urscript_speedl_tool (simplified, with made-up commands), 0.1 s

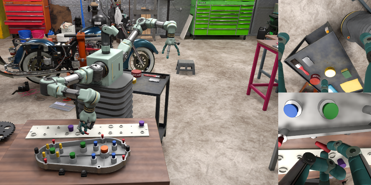R -296 815 1203, -21 97 8, -92 -23 31, 22, tips 0 28 102, 13 7 148, -13 6 148. L 273 609 2084, 0 100 0, -33 0 -94, 142, tips 0 82 147, 71 -41 147, -71 -41 147. Base. Camera 1909, 1 42 91, 100 -1 0

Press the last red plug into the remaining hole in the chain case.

right: speedl(in_tool([-0.102, 0.052, 0.146, -0.01, 0.03, -0.18]), a=5)
right: rq_move(220)
right: set_thumb([0.000, 0.000, 0.000])
right: set_index([0.000, 0.000, 0.000])
right: set_middle([0.000, 0.000, 0.000])
left: speedl(in_tool([0.000, 0.000, 0.000, 0.00, 0.00, 0.00]), a=5)
left: rq_move(0)
left: set_thumb([0.000, 0.000, 0.000])
left: set_index([0.000, 0.000, 0.000])
left: set_middle([0.000, 0.000, 0.000])
set_base([0.000, 0.000, 0.00])
